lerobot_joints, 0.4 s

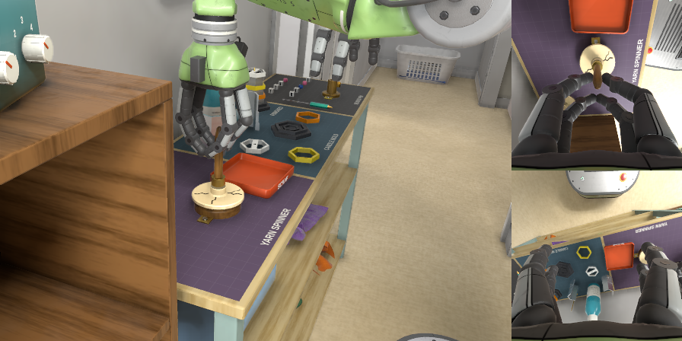R joints -27 -30 63 74 127 138 64, 386 -45 216, 0 0 -100, 0 100 0, 126, tips 18 -74 147, 18 74 147, -18 74 147, -18 -74 147. L joints -2 2 17 79 138 122 148, 483 184 116, 0 0 -100, -99 -13 0, 10, tips 19 13 146, 18 -13 147, -18 -7 146, -18 6 146. Torso joints 716. Camera 83 694 386, 48 -76 -43, -83 -55 5
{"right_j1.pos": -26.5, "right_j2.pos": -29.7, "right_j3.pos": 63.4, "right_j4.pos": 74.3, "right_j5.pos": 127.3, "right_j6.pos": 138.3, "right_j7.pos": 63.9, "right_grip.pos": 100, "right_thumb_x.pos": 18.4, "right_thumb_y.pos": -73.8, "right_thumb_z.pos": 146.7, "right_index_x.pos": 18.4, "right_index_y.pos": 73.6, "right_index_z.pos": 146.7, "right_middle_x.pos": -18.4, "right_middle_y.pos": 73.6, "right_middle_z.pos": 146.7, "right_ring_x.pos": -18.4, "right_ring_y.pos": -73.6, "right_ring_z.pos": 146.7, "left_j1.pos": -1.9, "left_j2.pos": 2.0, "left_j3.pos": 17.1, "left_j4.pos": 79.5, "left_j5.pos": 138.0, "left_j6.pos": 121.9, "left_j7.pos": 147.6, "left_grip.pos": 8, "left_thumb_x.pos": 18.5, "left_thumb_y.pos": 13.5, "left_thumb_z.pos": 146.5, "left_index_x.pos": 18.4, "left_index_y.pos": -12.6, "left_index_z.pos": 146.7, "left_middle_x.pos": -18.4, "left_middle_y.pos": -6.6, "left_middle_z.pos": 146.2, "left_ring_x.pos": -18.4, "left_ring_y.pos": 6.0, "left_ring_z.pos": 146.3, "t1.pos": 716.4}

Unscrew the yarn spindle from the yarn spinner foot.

{"right_j1.pos": -26.6, "right_j2.pos": -29.7, "right_j3.pos": 63.4, "right_j4.pos": 74.3, "right_j5.pos": 127.3, "right_j6.pos": 138.3, "right_j7.pos": 63.9, "right_grip.pos": 100, "right_thumb_x.pos": 18.4, "right_thumb_y.pos": -73.8, "right_thumb_z.pos": 146.7, "right_index_x.pos": 18.4, "right_index_y.pos": 73.6, "right_index_z.pos": 146.7, "right_middle_x.pos": -18.4, "right_middle_y.pos": 73.6, "right_middle_z.pos": 146.7, "right_ring_x.pos": -18.4, "right_ring_y.pos": -73.6, "right_ring_z.pos": 146.7, "left_j1.pos": -2.0, "left_j2.pos": 2.4, "left_j3.pos": 18.5, "left_j4.pos": 77.1, "left_j5.pos": 138.6, "left_j6.pos": 121.1, "left_j7.pos": 124.9, "left_grip.pos": 16, "left_thumb_x.pos": 18.5, "left_thumb_y.pos": 18.8, "left_thumb_z.pos": 146.6, "left_index_x.pos": 18.4, "left_index_y.pos": -18.6, "left_index_z.pos": 146.7, "left_middle_x.pos": -18.4, "left_middle_y.pos": -15.1, "left_middle_z.pos": 146.1, "left_ring_x.pos": -18.4, "left_ring_y.pos": 14.4, "left_ring_z.pos": 146.2, "t1.pos": 716.3}
